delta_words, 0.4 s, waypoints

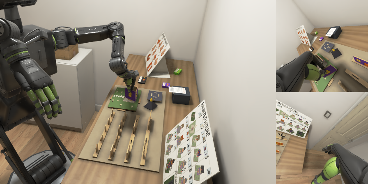R -253 378 528, 0 100 0, 83 0 -56, 96, tips 15 -12 123, 21 106 124, 4 106 125, -13 107 122, -28 104 102. L -2 627 1056, 2 100 2, -53 3 -85, 0, tips 16 -40 125, 16 -55 126, 7 -43 68, -10 -42 61, -21 -40 55. Base. Camera 806, 3 52 86, 100 -7 0

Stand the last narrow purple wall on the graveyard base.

R right 0 tipaway 0 L left 8 down 10 away 103 tipaway 1 ccw 24 open 1t501495498i501505498m500500501r500500500l500500500 B500500500
